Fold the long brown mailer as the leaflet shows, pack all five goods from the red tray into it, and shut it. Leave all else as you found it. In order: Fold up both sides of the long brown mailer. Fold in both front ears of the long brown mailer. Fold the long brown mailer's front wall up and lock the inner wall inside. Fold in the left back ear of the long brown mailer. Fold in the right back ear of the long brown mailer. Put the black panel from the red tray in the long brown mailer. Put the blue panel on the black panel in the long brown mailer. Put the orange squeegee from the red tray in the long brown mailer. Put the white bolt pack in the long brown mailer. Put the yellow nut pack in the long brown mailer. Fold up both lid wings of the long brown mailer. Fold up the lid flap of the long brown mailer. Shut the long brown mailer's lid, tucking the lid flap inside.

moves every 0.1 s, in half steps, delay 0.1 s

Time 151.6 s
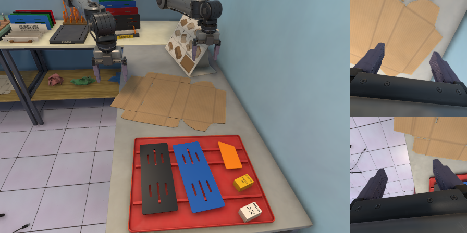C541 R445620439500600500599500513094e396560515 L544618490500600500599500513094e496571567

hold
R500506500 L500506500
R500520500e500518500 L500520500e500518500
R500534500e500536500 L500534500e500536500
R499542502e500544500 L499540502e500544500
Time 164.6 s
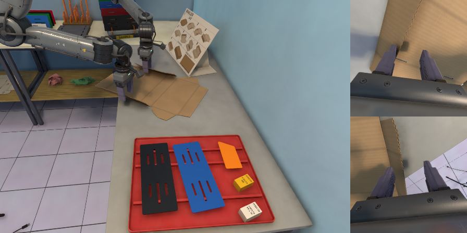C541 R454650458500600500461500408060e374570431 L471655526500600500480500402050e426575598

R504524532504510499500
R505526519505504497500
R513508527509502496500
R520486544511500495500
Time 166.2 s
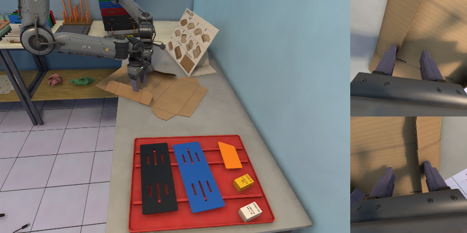C541 R465654482504600507456508410060e388577433 L471655526500600500480500402050e426575598

R476476457
R472490449500500500500
R471516446491500504500
R474534449486500508460
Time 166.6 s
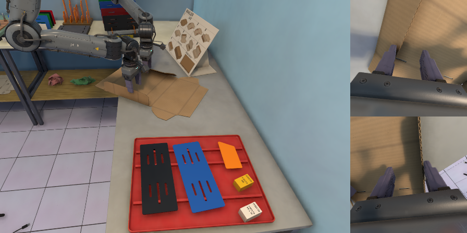C541 R459653471502600505457505410060e381573430 L471655526500600500480500402050e426575598

R486526469489500505460
R494508491497500503460
hold
R499500502500500500460
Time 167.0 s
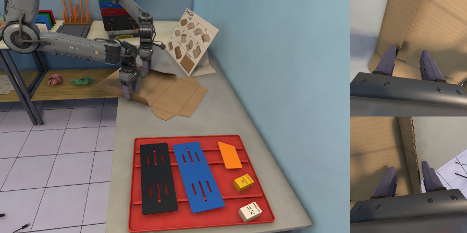C541 R457656467500600500456500410038e382573427 L471655526500600500480500402050e426575598

R500502500500500500462
R500500500500500500500 L497506505
R501502502
hold
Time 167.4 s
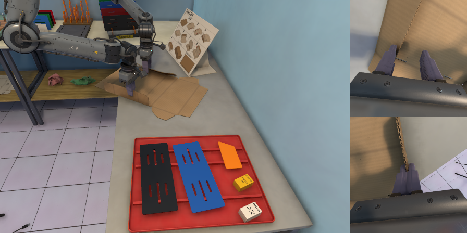C541 R457656467500600500456500410003e382573427 L471655526500600500480500402050e426575598

hold
hold
hold
L504492514500502500500
L511480524500506500500
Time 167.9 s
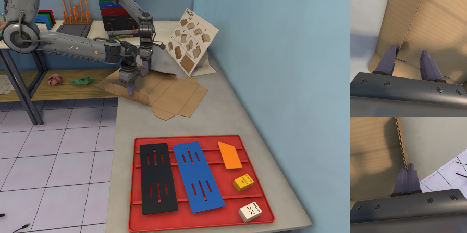C541 R457656467500600501456501410003e382573427 L471654527500600500479500402050e425575598

L517480535500512500500
L525486539500518500500
L531496546500522500500
L528504542500522500500
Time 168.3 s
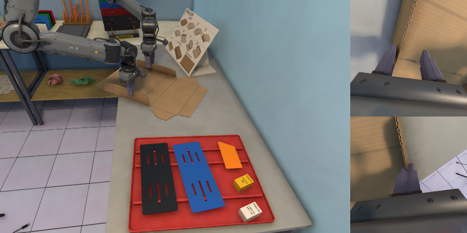C541 R457656467500600500456501410002e382573427 L476651535499600499467499406050e420575597

L522522536499520498500
L520532528501516498500
L511522518502508499500
hold
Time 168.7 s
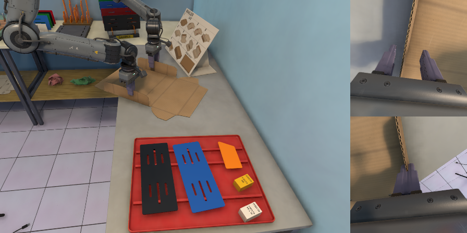C541 R457656467500600500456500410002e382573427 L480656542500600500456500410050e427573602

hold
L500498500500500500460
L500500500500500500460
L500500500500500500460
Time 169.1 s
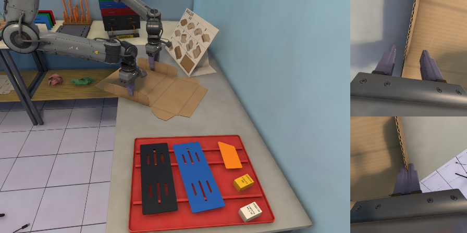C541 R457656467500600500456500410002e382573427 L480656541500600500456500410046e427573602

L500500500500500500460
L500500500500500500469
hold
hold
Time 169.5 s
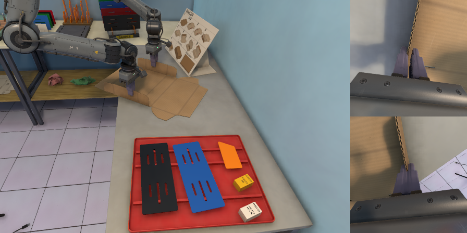C541 R457656467500600500456500410002e382573427 L480656542500600500456500410004e427573602

hold
hold
hold
R511504489500498500500 L506502492500498500500
R527502476500494500500 L514500482500494500500
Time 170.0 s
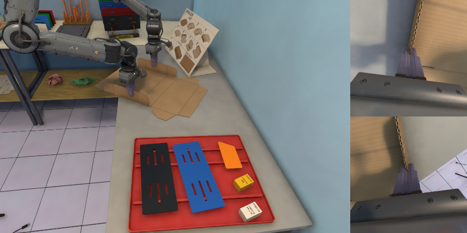C541 R458656466500600500456500410002e382573428 L480656541500600500456500410002e426574601

R552502453500490500500 L525500462500490500500
R570502438498486501500 L532500448500486500500
R582502427498484501500e555522537 L536500439500482500500
R587502423500482500500e568522532 L538500434500482500500
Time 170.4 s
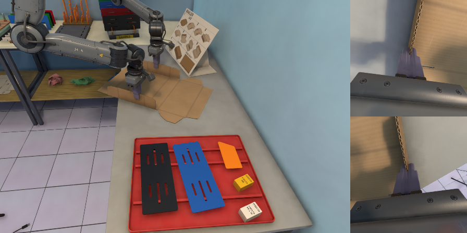C541 R470656456500600500465500406002e390577436 L486656532500600500465500406002e431578591

R582502429500484500500e576516513 L537500436500484500500
R574502435500486500500e574510499 L532500442500484500500
R556502452500488500500e556506493 L522500457500488500500
R535502470500492500540 L514500474500492500540
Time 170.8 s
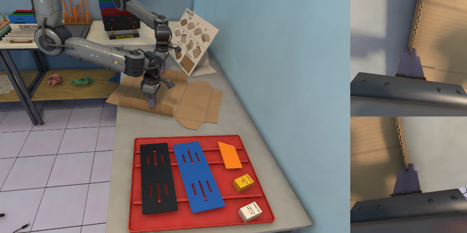C541 R488656441500600501477500403002e405580438 L494656519500600500477500403002e438580580

R515502488498498501540 L505500488500496500540
R503502497498500501540 L501500498500500500540
R500502500500500500540 L500500500500500500540
R500502500500500500540 L498502501500500500540
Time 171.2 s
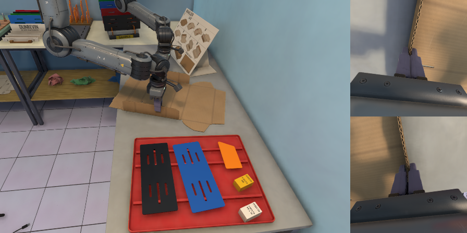C541 R491656438500600500480500402023e408580437 L495656516500600500479500402020e439580579

L501500502500500500529
hold
L500500500
hold
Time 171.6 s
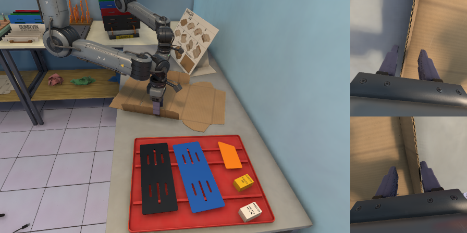C541 R491656438500600500480500402056e408580437 L495656517500600500479500402044e439580579

hold
R494500502500500500494 L496500501500500500494
R462500504 L475500509
R425502507 L451502519
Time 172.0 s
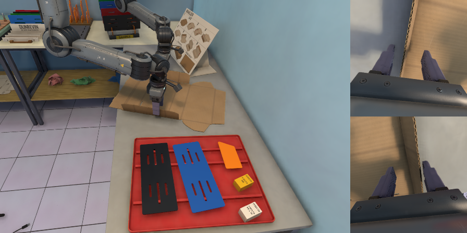C541 R490656439500600500480500402056e405580437 L494656517500600500480500402056e437580580

R407504510 L438504523
R410502511 L442502522
R415500508e416476487 L447500520
R413500508e417470483 L445500521e473486546
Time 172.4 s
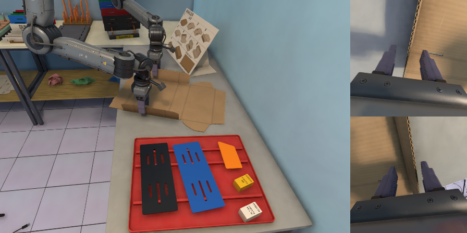C541 R471656440500600500480500402050e386576435 L482656521500600500480500402050e431578590

R411502509e422464471 L442502522e477484547
R420502509e431462466 L445502519e487484545
R452500505e459476478 L470500510e495490528
Re486492493
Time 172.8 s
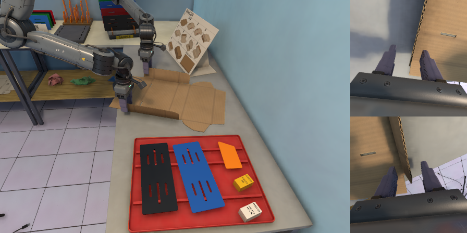C541 R452656442500600500480500402050e372569428 L469656526500600500479500402050e428575599

L504500501
hold
hold
hold
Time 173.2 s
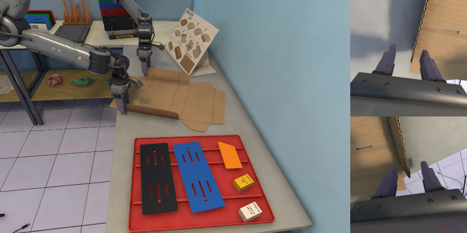C541 R452656442500600500480500402050e372569429 L469656526500600500479500402050e428575598

R501500504500500500460 L500498494500500500460
R503498512500500500460 L499498490500500500460
R504498514500500500460 L499498488499500498460
R504498514 L499498490
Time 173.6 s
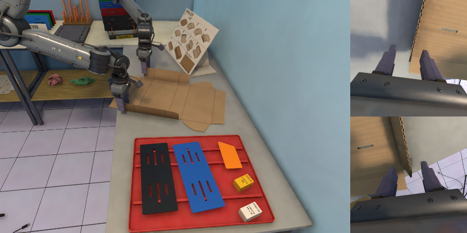C541 R452656444500600500480500402045e373569429 L469656524500600500480500402042e429575598

R504498514500500500462 L497498490498500501465
R503498512 L497498490
R501500510499506498500 L498498492500494500500
R502500508499514498500 L498500492500486500500
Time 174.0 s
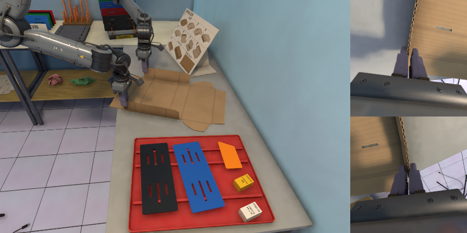C541 R453655446500600500479500402005e373569428 L469655522500600499480499402010e429575597

R503500510500526500500 L499500488500474500500
R506500515500538500500 L498500484500462500500
R509500520500556500500 L501500479500444500500
R517500525500574500500 L504500470500426500500
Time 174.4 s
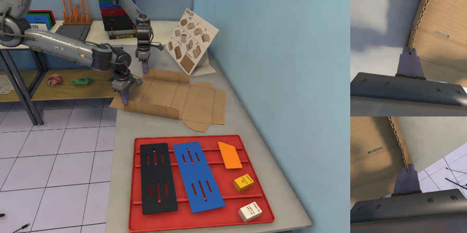C541 R454655449500600500456500410002e373570432 L469655519500600499504499400002e427576594

R523500525500588500500 L512500466500412500500
R530500521500596500500 L518500466500404500500
R535500514500600500500 L525500471500400500500
R537500507500600500500 L531500475500400500500
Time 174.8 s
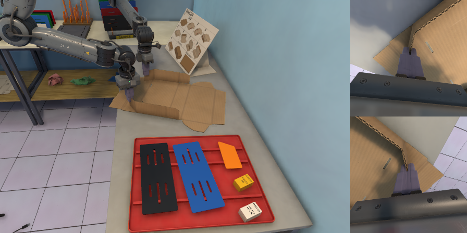C541 R460655455500600500409500459002e376573441 L472655511500600499567500426002e426578585

R539500498498600501500e531516537 L535500483500400500500
R539502490498600501500e534516534 L539502490502400499500
R537502484498600501500e537514530 L541502499502400499500
R533502477498598501500 L541502508502402499500
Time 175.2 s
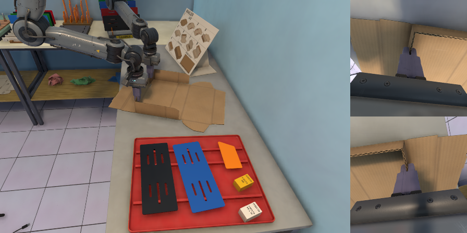C541 R469655455500600501406500534002e383576450 L479655507500600499600500494002e425580576

R527502470498596501500 L537502515502404499500
R522502467498594501500 L536502519502406499500
R517502469498584501500 L528502521504418499500e501502473
R509502473498566501500 L522502521504434499500e502502477
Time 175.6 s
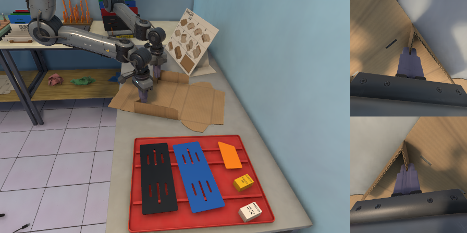C541 R475655449500600501453499588002e390578457 L487655510499600499578501562002e425580568

R506500482498538501500 L514500513501462498500e502500491
R501500496498504501500 L503500503501494498500
R493502514498462501500 L489500490501538498500
R486502526498426501538 L478500481499576498538
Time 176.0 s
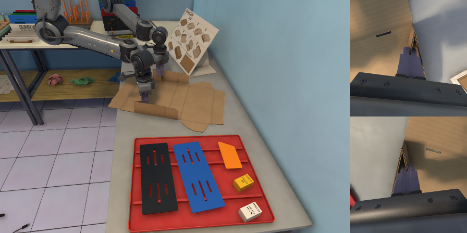C541 R476655447500600500470500595002e390578457 L489655511500600500566501576002e425580568

R477502529498406501500 L469500483499592498500
R472502526500400500500 L463500487501598498500
R468500521501402502500 L461502494502598499500
R470498518501408502500 L465500499500592500500
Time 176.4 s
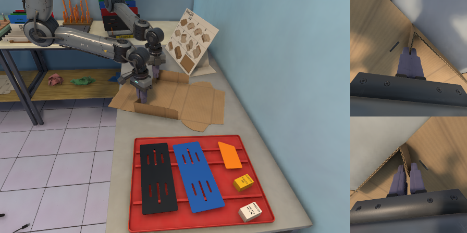C541 R470656453500600500416500554027e383576449 L482655508500600500599500516007e426580576

R472496510500424500500 L470496504498576501500
R477490506500442500500 L476490504500558500500
R486462504500466500500 L486462504500536500500
R492436500502492499540 L500436500500514500540
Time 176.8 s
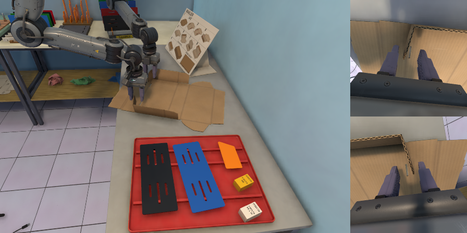C541 R464653455500600499400500504040e378574442 L476653508500600500593500464040e426579582

R471446501500528500540 L521446486500500500540
R449470503498562501540 L542470470500494500540
R434488499498586499540 L557488456500490500500
R426498501499600498540 L564496452500488500500
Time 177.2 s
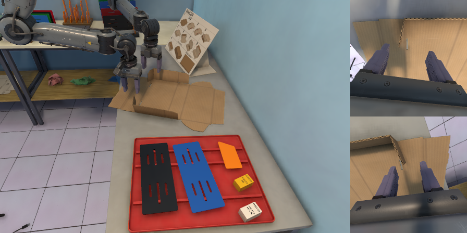C541 R457643456500600499406501533061e368569438 L482643504500600500593500464080e431580576

R421500504499604498500e450468499 L566500454500488500500
R421500504498604499500e454468512 L567500455500486500500
R422502502498602499500 L569500455500486500500
R424504503498598501500 L566502454500488500500
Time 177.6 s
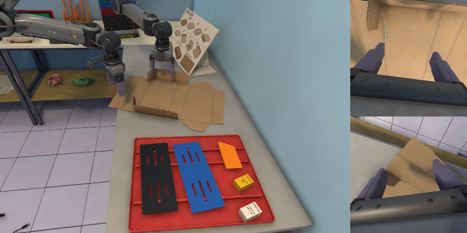C541 R441643456501600498449502586093e359563439 L495643495500600500596500472093e438581565

R439514504498580501500 L550512464500490500500
R457528501498554499500 L535520476
R475544500498528501500 L518532489499496498500
R492550500 L505536497
